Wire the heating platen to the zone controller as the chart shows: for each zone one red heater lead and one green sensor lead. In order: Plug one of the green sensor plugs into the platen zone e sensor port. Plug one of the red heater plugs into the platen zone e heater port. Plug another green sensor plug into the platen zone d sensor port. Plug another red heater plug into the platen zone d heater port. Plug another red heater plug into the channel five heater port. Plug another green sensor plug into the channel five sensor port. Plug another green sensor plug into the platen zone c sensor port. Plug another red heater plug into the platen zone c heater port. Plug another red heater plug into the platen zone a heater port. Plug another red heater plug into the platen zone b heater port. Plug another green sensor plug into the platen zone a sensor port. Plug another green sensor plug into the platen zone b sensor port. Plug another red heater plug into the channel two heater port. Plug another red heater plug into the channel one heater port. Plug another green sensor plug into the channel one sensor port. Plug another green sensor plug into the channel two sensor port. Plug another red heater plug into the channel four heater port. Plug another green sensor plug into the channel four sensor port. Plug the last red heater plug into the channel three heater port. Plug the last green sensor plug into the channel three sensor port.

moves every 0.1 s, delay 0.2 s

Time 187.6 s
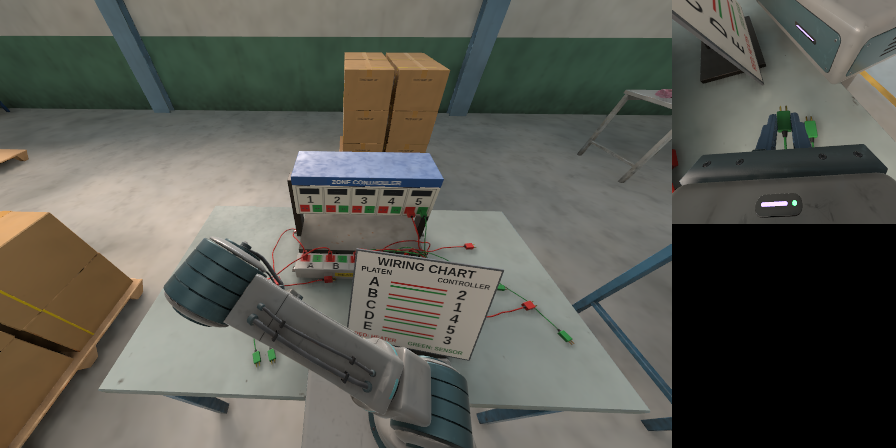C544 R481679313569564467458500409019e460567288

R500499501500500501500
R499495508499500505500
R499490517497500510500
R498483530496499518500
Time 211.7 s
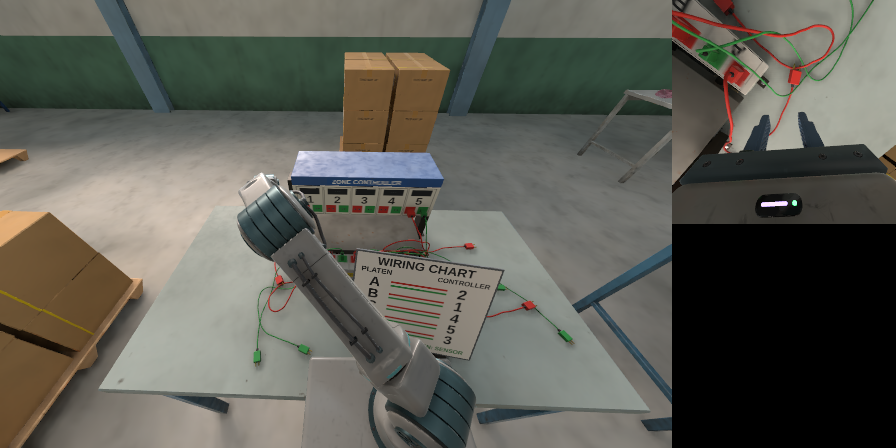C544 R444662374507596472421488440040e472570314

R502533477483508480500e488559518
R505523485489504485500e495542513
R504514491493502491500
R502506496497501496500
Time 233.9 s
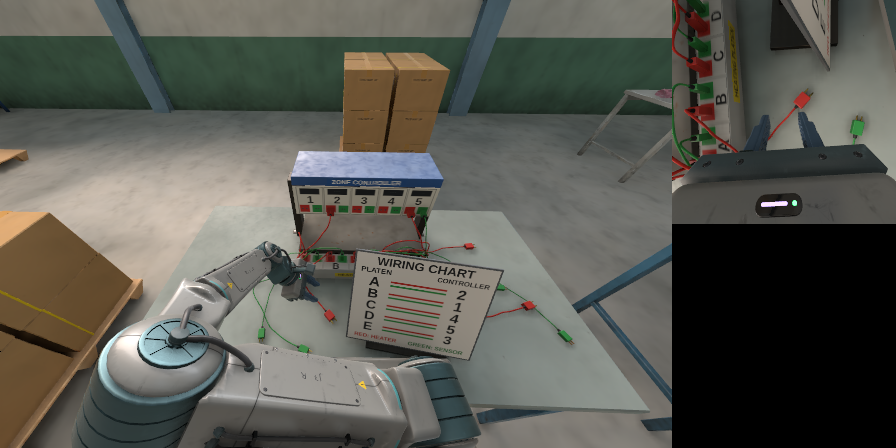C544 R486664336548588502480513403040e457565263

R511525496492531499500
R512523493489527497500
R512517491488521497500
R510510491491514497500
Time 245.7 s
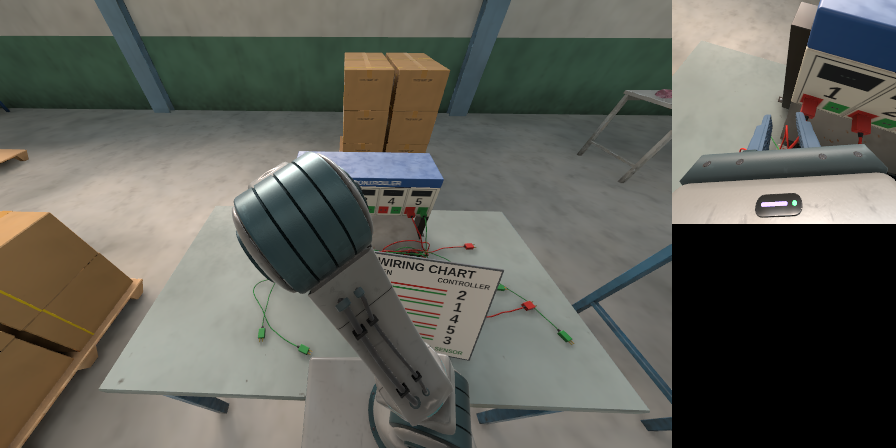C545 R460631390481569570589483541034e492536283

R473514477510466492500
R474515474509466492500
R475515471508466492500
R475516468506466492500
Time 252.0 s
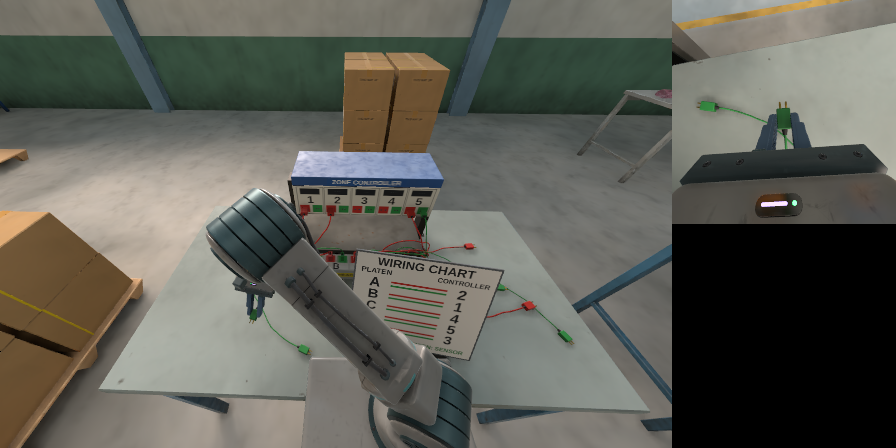C544 R438665324475586456406489532019e478550296

R506473530502535509500
R508476531500535509500
R512478532499535508500
R515480532499535508500
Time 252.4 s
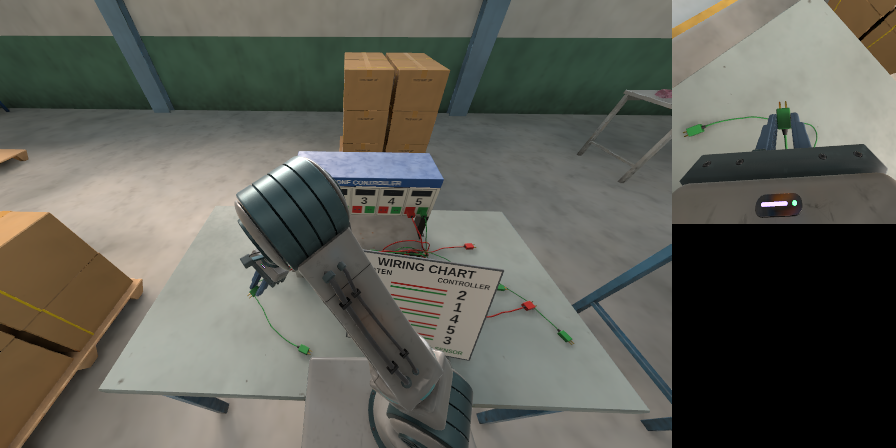C544 R440653337446582481438476575019e491539293

R517481532498535509500
R519482533497535509500
R521482534496535509500e515491492
R523482532495534509500
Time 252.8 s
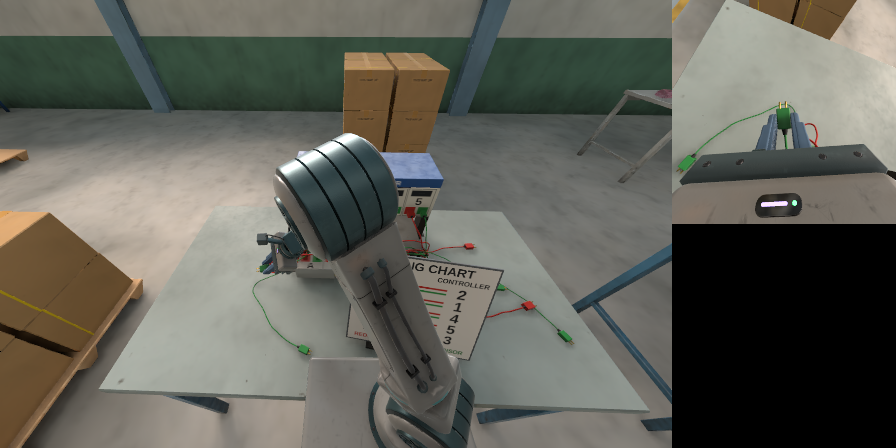C544 R448645351434574512488474596019e501533290

R524483531495534509500
R527485532494535508500
R529487530493535508500
R529488528492534508500
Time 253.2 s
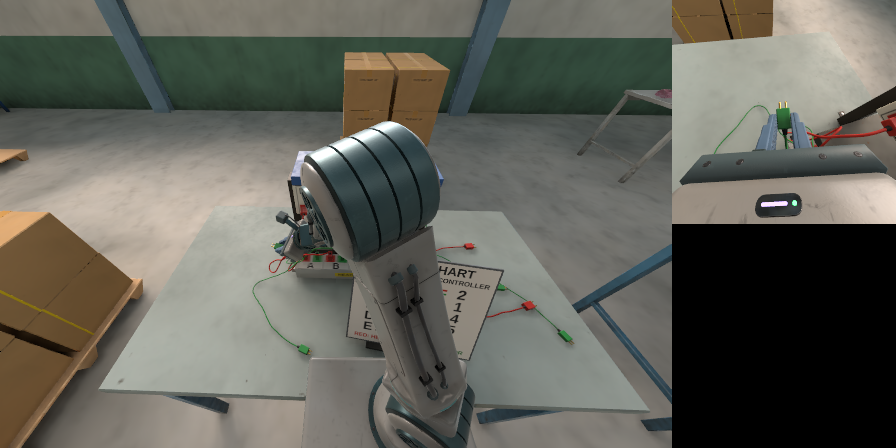C544 R459638365438568540541484590019e507530287

R530491527492534507500
R530493526491535505500e501498494
R529496524491535504500
R526498523491535501500
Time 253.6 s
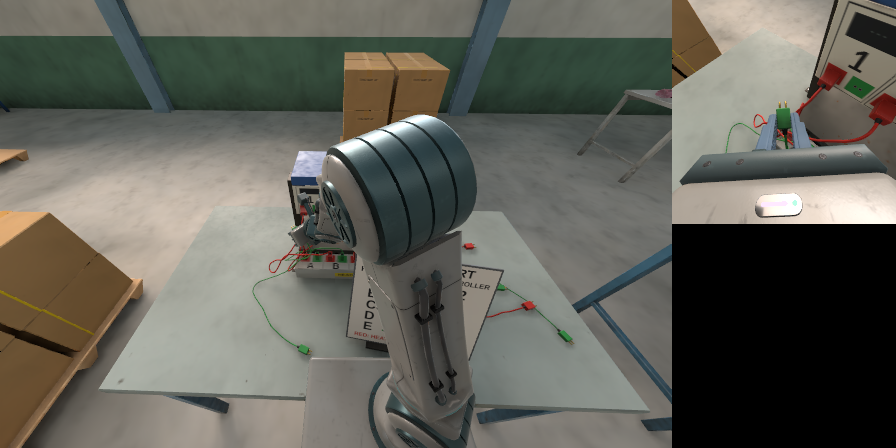C545 R472634377458569559582501557019e510528284

R523501522490534498500
R516502522491531495500
R510503522492526493500
R503504521495514495500
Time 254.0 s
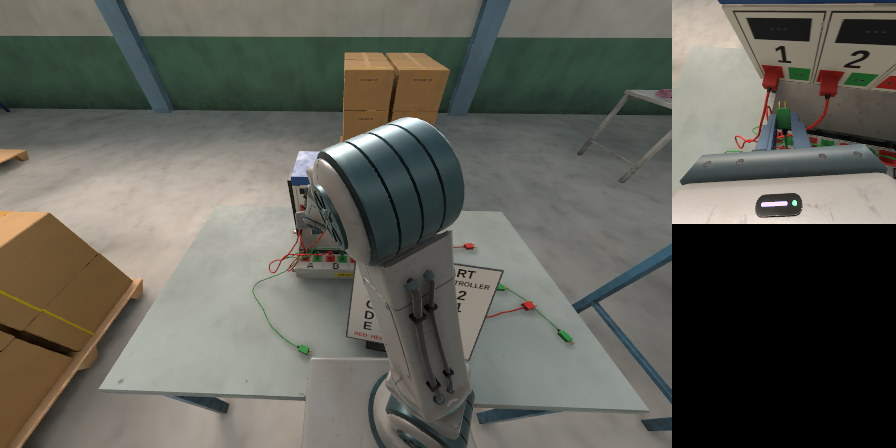C544 R482634386491577563599504509019e507530287

R501505520498504498500
R502504515
R501502509
R499501504
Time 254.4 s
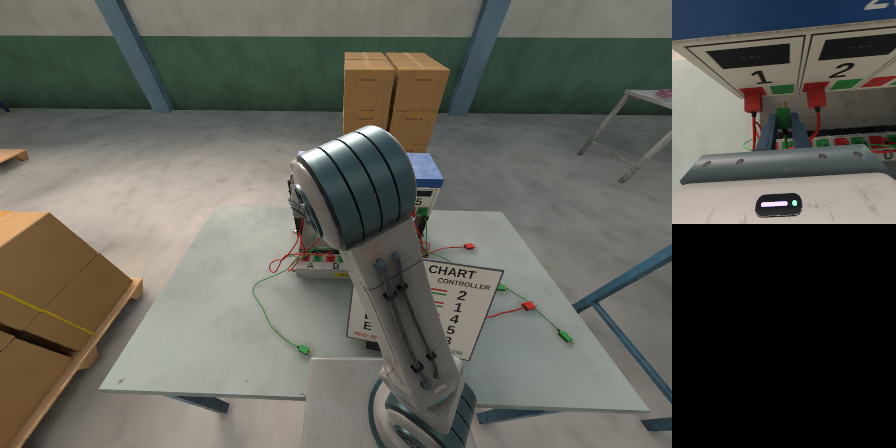C545 R483636394502581559600500496019e503534294

hold
hold
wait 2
R501500501
R502500503501501500500
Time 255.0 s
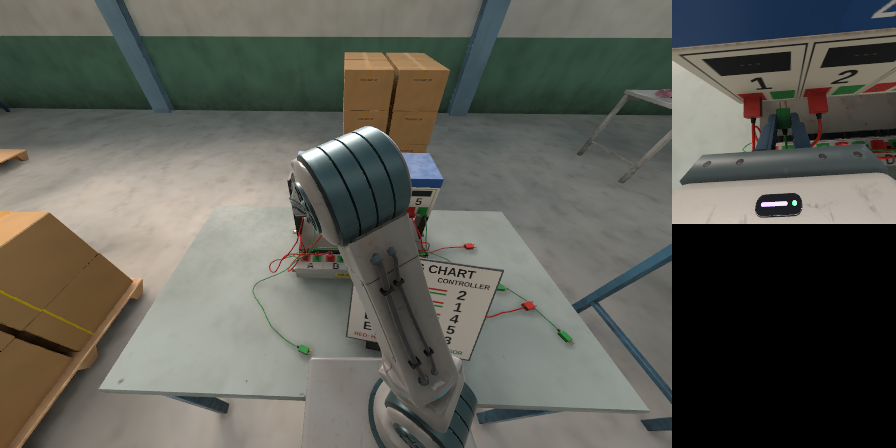C544 R483636396502581559600500497019e503534295

R502500504
R500500505
R500500505
R501500506
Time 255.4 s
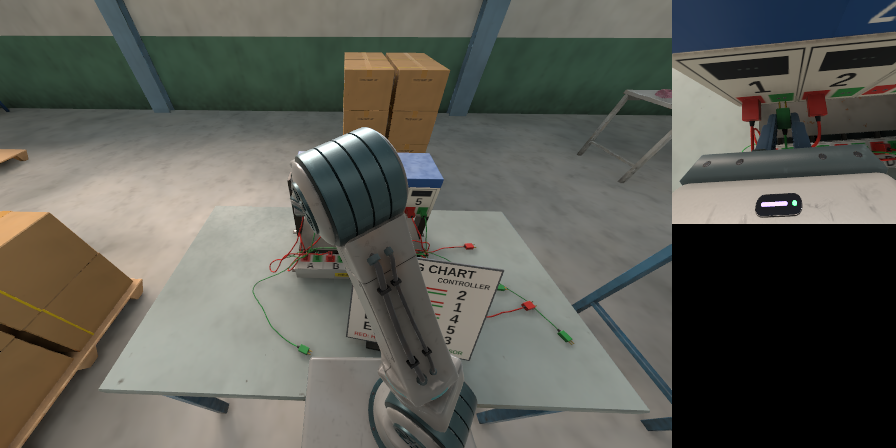C544 R484636397503580560600500496019e502535296

R500500505
R500500506
R501500507
R501500508
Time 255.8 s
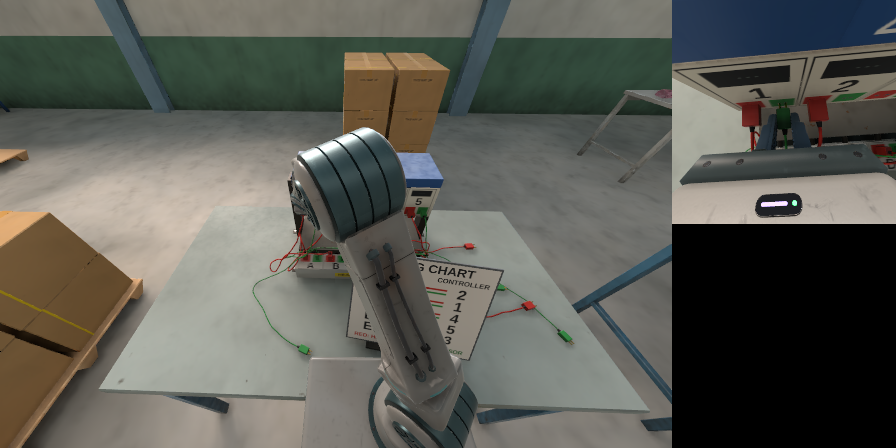C544 R484636399503580560600500496019e503536298

R501500508
R501500510
R501500511
R501500512
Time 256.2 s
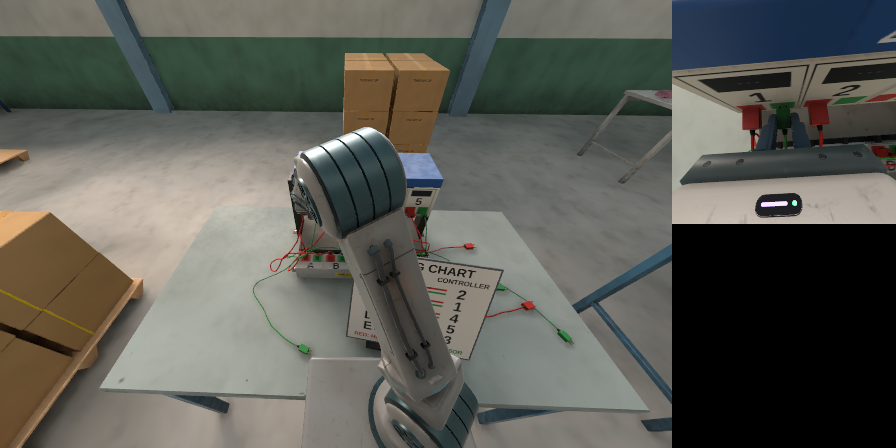C544 R484636401503581559600499496019e503536300

R502500510
R502500512
R502500514
R502500516
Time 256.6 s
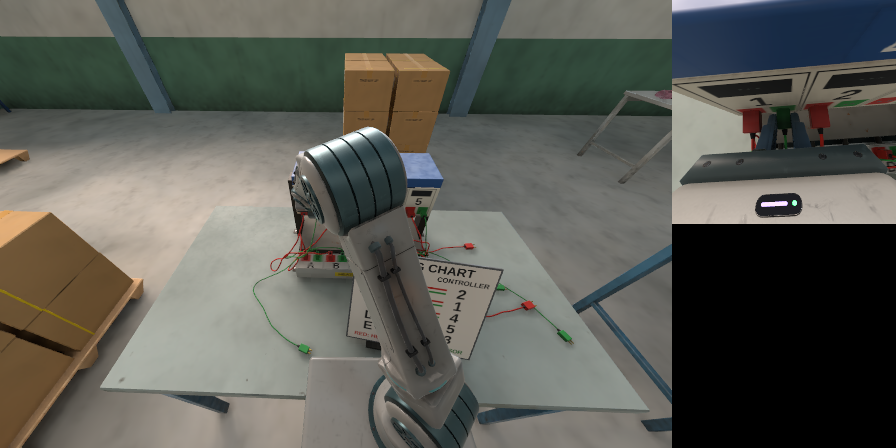C544 R484636402503581558600500496019e504537302

R501501503501500500500 B500500500
hold
hold
hold
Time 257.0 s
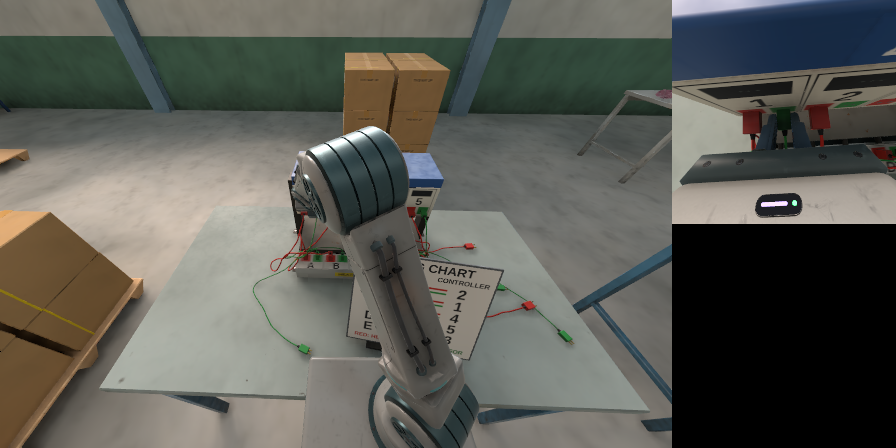C544 R484636401503581559600500496019e504536300

hold
hold
R502500505502500500500
R502500507
R502500503
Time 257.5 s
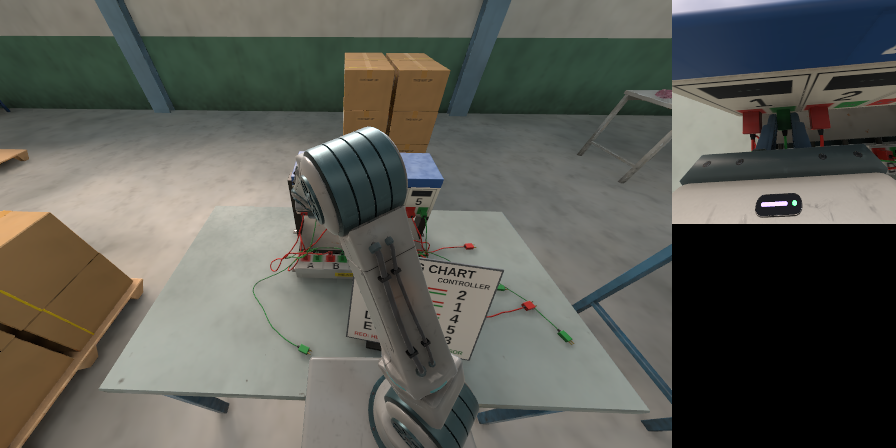C544 R484636402503581559600500496019e503536300

R501500499
R501500498
hold
hold
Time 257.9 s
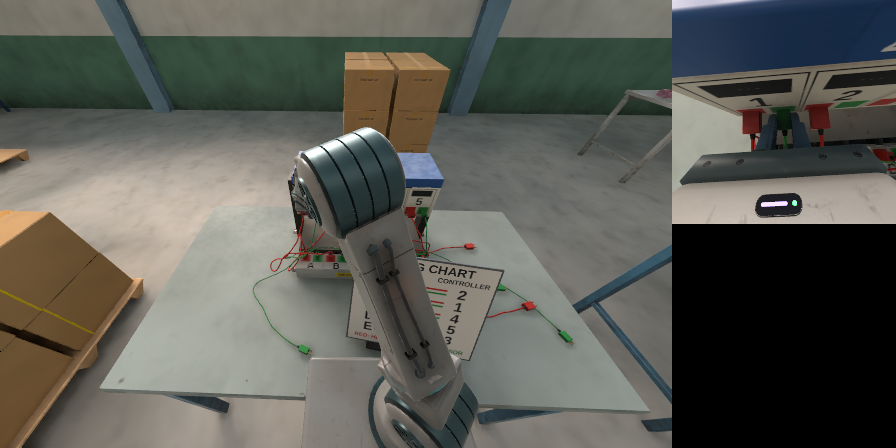C545 R484636401502580560600500496019e503536299

R501499500
hold
hold
hold
R500500500
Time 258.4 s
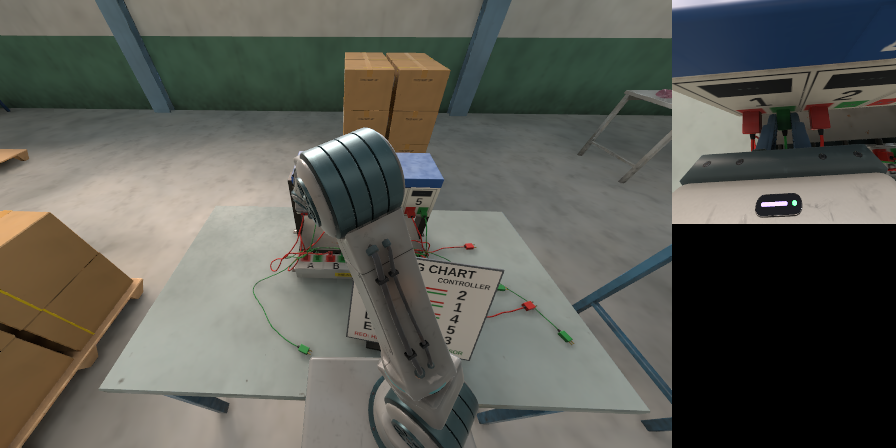C544 R484636401502580560600500496019e503536299

hold
hold
hold
R500500500500500500510
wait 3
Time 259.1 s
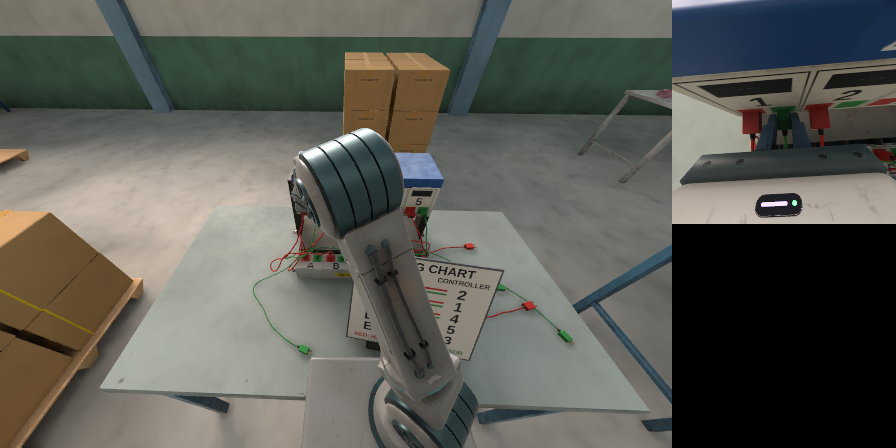C544 R484636401503580560600500496029e503536299

R501499499
R501495496
R501490493
R500481488
R500476483499501501500
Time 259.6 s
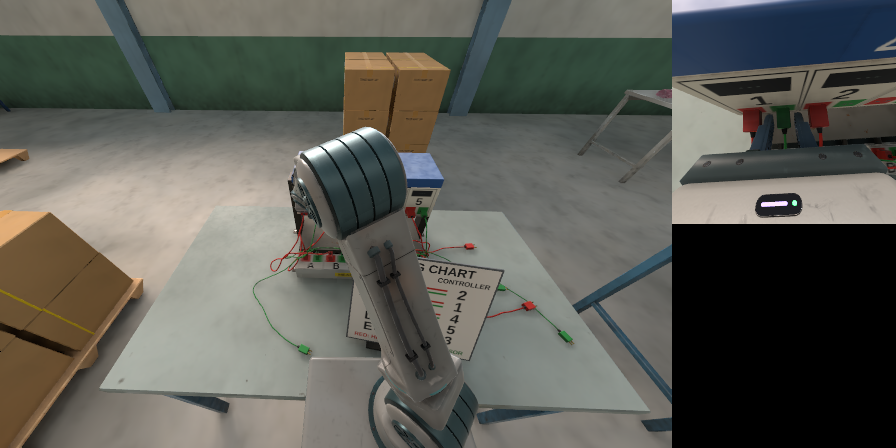C545 R484634400503580560600500496029e504535297

R499482476497506501500
R498495469494514502500
R494511458491523502500
R494523449489530502503
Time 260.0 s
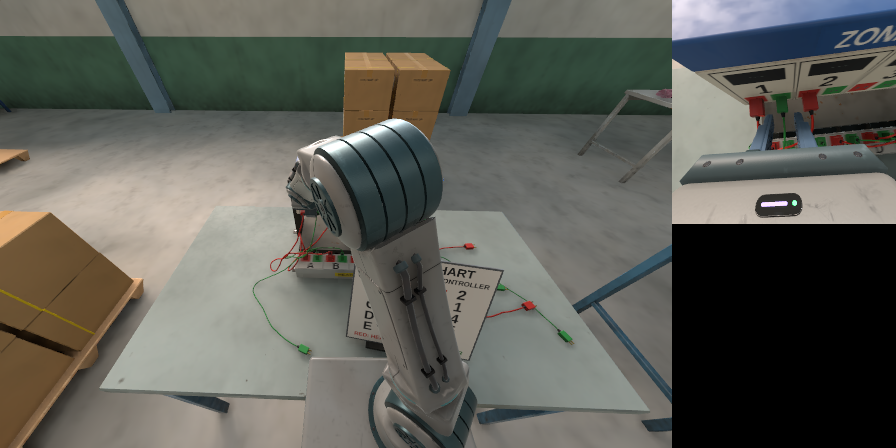C544 R483628390507583556599501486029e507531289

R494527443490533501500
R495527441491534499500
R494526440493535498500
R494527439494535497503
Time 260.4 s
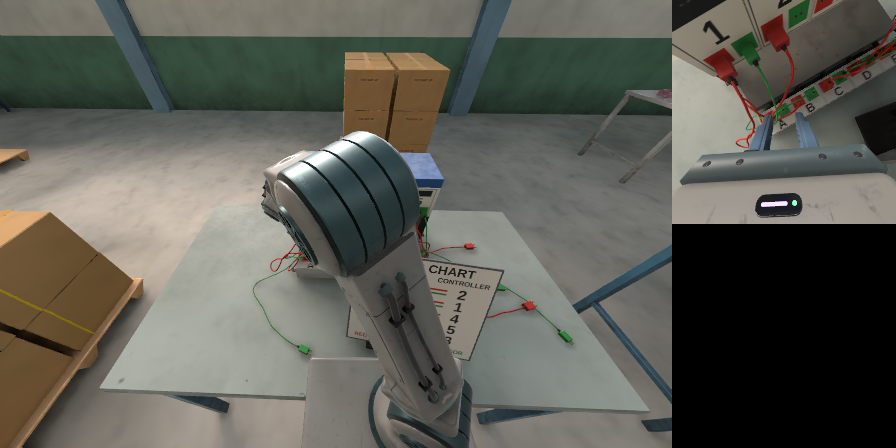C544 R481638366527590535582498442032e499532284

R494527438496535495500
R494527438498535494500
R493528438499535494500
R493530439500535493500
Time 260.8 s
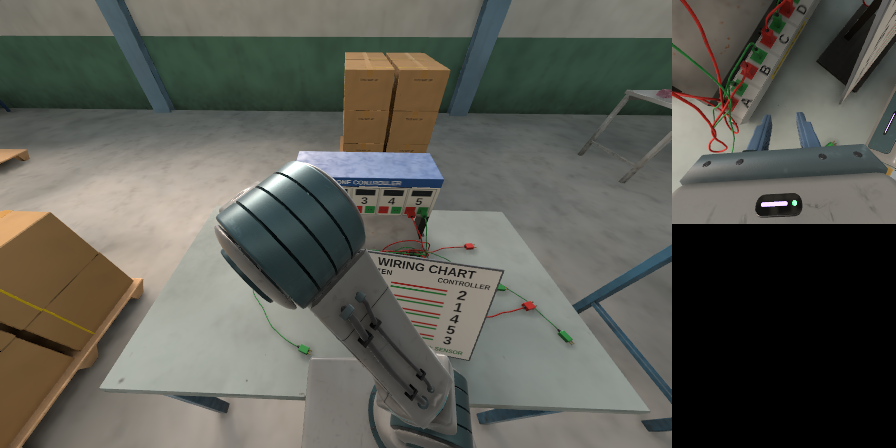C544 R478649339545589511541491409035e487537279

R493535442502535492500
R492538447504533493500
R492539455505529494500
R494535465505524495500
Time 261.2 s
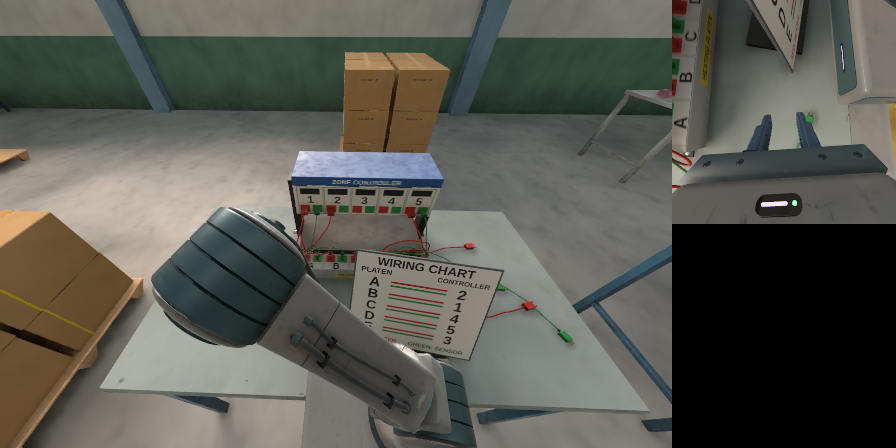C544 R474664315554583489491493401035e474547275

R496526478504516496500
R497516487502509498500
R499507494501505500500
hold
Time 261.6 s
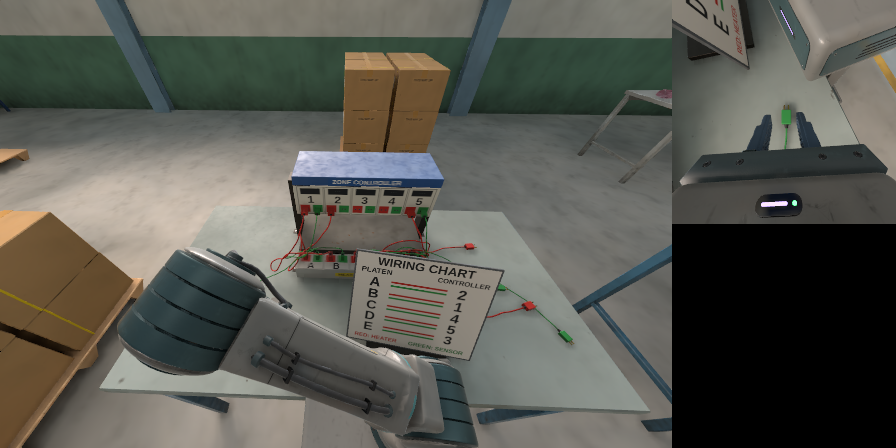C544 R472676303555581479464500407035e465555273

R500500500
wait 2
R501501500
R502505500
R503510500
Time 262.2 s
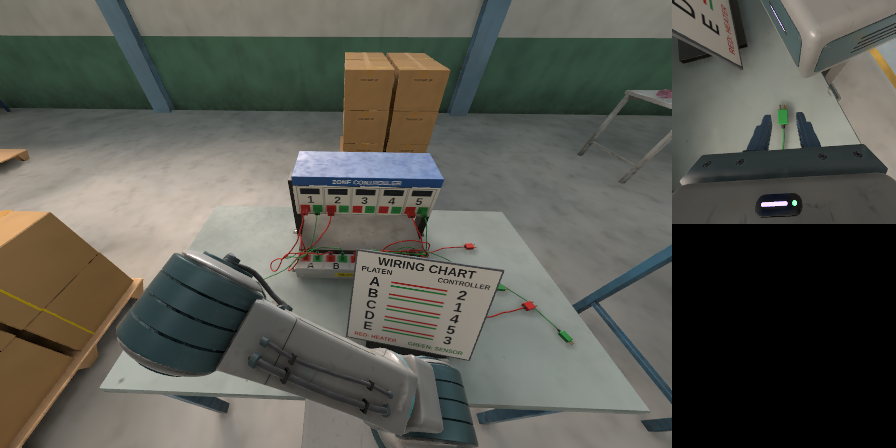C544 R472676303554581479463500407035e465555273

R505516499500501500500
R507520498500502500500
R506517499
R505513500500501500500
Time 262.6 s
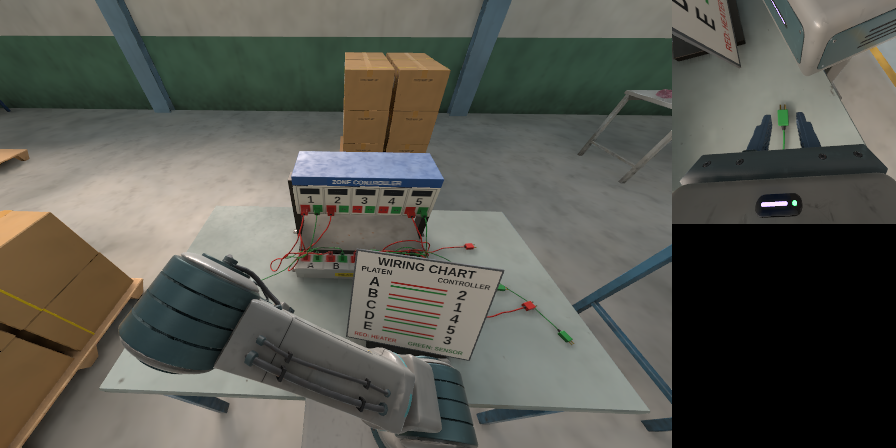C544 R474681303554581478462500407035e462559275

R503511499
R502511499
R501510500
R501509500
